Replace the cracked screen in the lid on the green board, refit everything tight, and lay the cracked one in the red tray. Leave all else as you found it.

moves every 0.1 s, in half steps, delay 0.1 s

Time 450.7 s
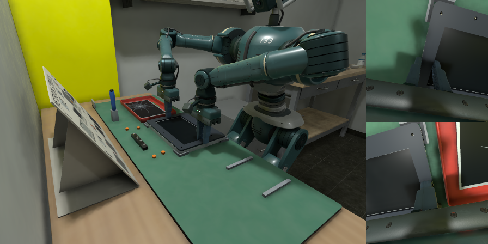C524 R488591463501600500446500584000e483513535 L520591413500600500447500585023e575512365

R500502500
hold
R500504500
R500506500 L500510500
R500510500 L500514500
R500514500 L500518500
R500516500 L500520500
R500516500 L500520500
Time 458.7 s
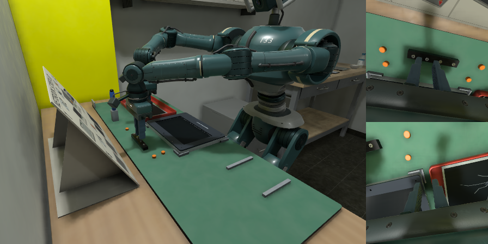C524 R466583457501600500446500584022e483512529 L466588414500600499447501585022e541524408

hold
L500508500
L500514500
L502516500
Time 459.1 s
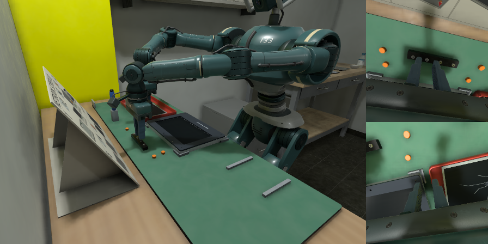C524 R466583457501600500446500584022e483512529 L466588413500600499447501585022e541524408

L502516500
L500514500
L500512500
hold
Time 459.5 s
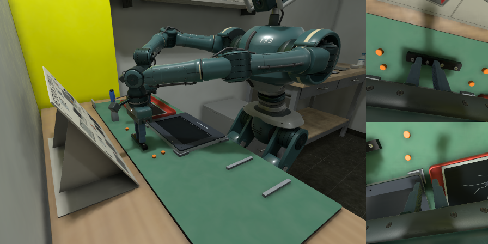C524 R466583457501600500446500584022e483512529 L466592413500600499447501585022e541526409

L500502500
hold
L500500502500500500478
L500500500
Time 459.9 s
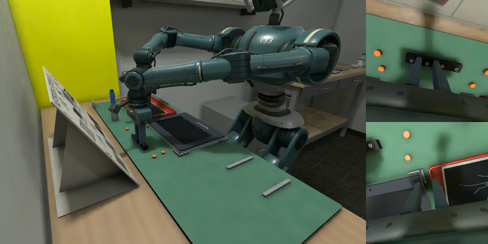C524 R466583457501600500446500584022e483512529 L466592414500600499447501585020e541526409

hold
hold
hold
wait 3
R497502476 L500486500
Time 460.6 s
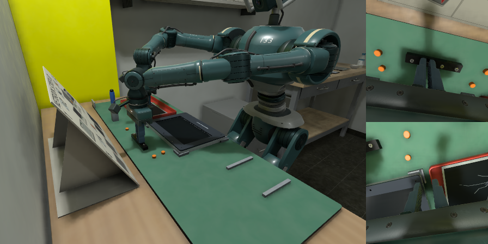C524 R466583457501600500446500584022e483512529 L466592413500600499447501585006e541526409

R496504450 L502470500
R496506426 L516464501
R493508414 L534468505
R495508410 L554474508
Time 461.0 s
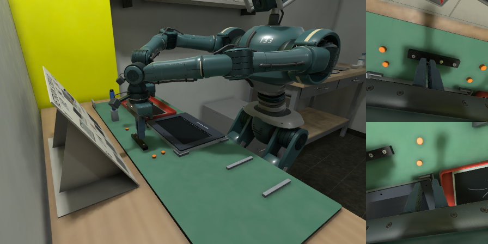C524 R465584445501600500446500584022e485515514 L468587414500600499447501585006e544520401

R495506412 L572482510e543460419
R497508412 L589488523e546462426
R499510412 L599494537e550464436
R503514422 L603496541
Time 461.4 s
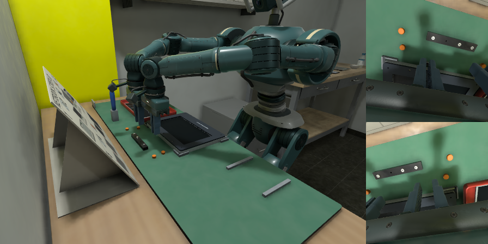C524 R463586428502600498445502583022e491520496 L485583413499600501444498583006e556513381

R506516442 L605496537
R497514476 L605496519
R500508490 L607498518
L607498516
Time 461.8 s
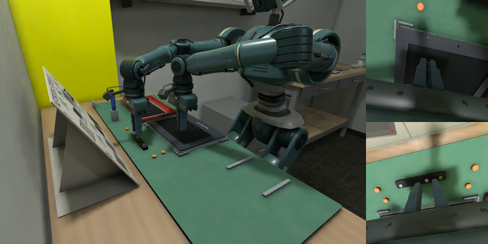C524 R464589418502600499446502584022e499523484 L504582419499600500447500585006e563509374

L605498517e549482466
L597498515e543482475
L586498513
L568500510
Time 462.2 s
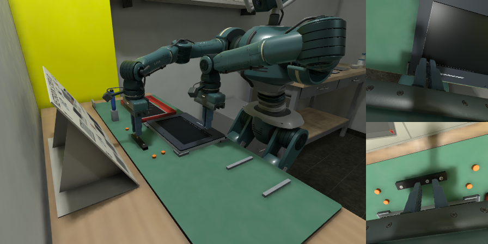C524 R464589418501600500446501584022e500524483 L527582423499600500447500585006e574505367

L550500508
L530500505
L512500502
hold
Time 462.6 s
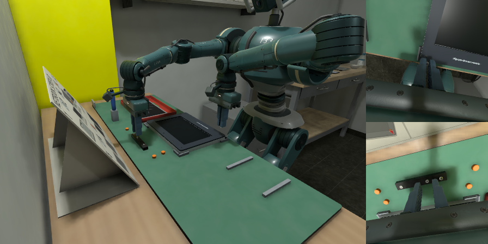C524 R464589418501600500446501584022e500524483 L538581424500600500447500585006e579505364

hold
R498506500 L500514500
R498514500 L500528500
R500518500 L500534500
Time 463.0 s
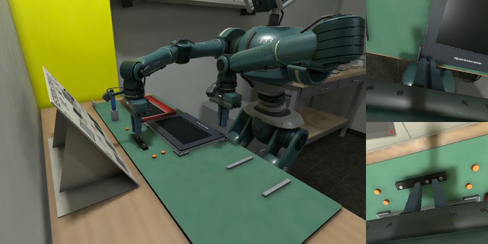C524 R464590418501600500447501585022e500524483 L539583425500600500447500585006e579505364

R500516500 L498532500
R500514500 L500524500
R500512500 L500514500
L500506500
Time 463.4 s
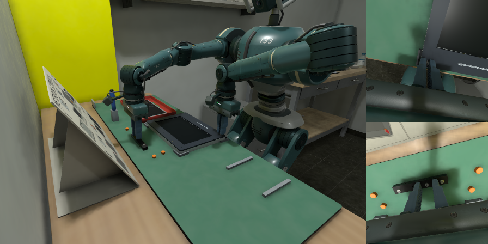C524 R464593418501600500446501584022e501526482 L539589425500600500447500585006e577510364

R500502500 L500502500
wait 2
L500502500
R500500500500500498478 L500504500500498500516
hold
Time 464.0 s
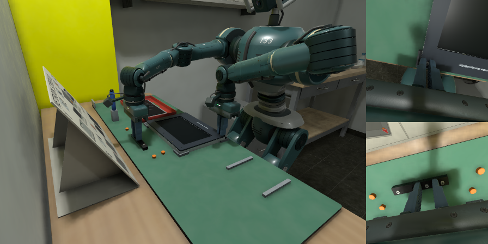C524 R464594418501600500446501584022e501527482 L539590425500600500447500585006e577510364

hold
hold
hold
hold
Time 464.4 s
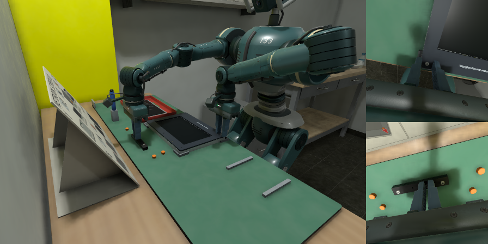C524 R464594418502600500446501584006e501527482 L539591425500600500446500584022e577510364

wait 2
R498486500 L500492500
R500470502 L498484498
R508462512 L484474497
R521466525500500500500 L468472493
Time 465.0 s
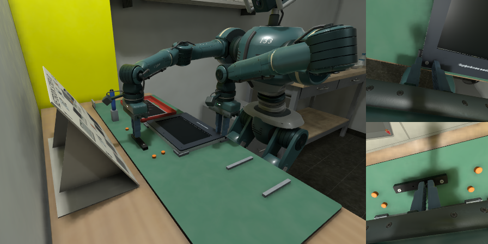C524 R463591418502600500446501584006e500525483 L538589424500600500447500585022e578509364

R533476543e453456578 L448478488e486486510
R544484557 L431488482e477490517
R554490568 L417494479
R561494576 L407500477
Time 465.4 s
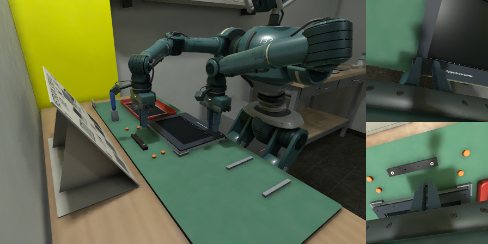C524 R470585426501600500446501584006e491516498 L528584422500600500446500584022e575507366

R563498582 L401502475
R565498582 L401502475
R565498582 L401502475
R565498582 L401502475
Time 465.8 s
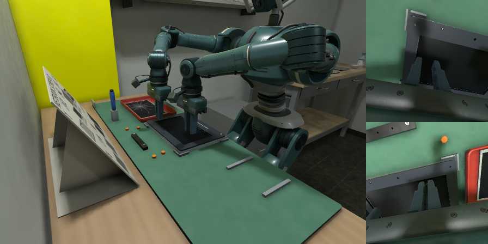C524 R485583446501600499446501584006e484510522 L504584416500600500446500584022e563511375

R565498582 L401502473
R563498582 L401504473
R559500576e504488562 L407506477
R552500566e506490554 L417508481
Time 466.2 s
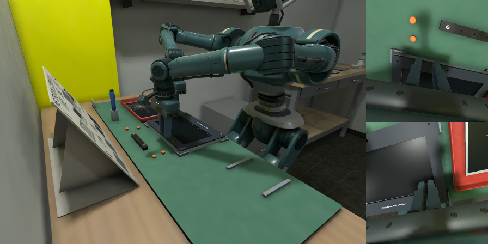C524 R496582461501600499446501584006e484508534 L485585411501600500446500584022e554515383

R542498553e505496544 L435512484
R531500541e505498532 L456516487
R519500523 L474512493
R508500510
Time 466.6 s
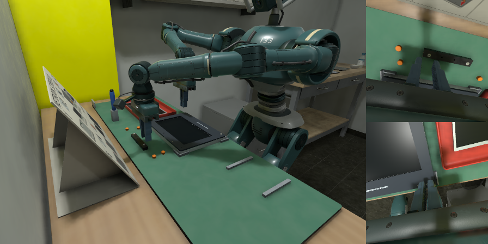C524 R505582473501600499446501584006e485507544 L471587407501600500446501584022e545521397

hold
L500500498
hold
hold
